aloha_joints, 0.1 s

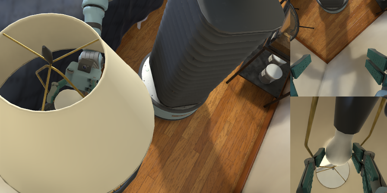R joints -16 61 78 -110 -59 164, 410 -588 1062, 76 -23 60, 39 91 -14, 66. L joints 105 -14 3 4 -107 15, 537 85 1084, 0 0 -100, 0 100 0, 120. Torso joints 302. Camera 603 -533 1534, -35 21 -91, 20 97 15
[1.834, -0.240, 0.047, 0.065, -1.875, 0.253, 1.00, -0.285, 1.057, 1.361, -1.926, -1.035, 2.862, 0.55, 0.302]

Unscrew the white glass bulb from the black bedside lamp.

[1.836, -0.240, 0.041, 0.066, -1.872, 0.253, 1.00, -0.271, 1.028, 1.421, -1.830, -1.031, 2.677, 0.61, 0.302]
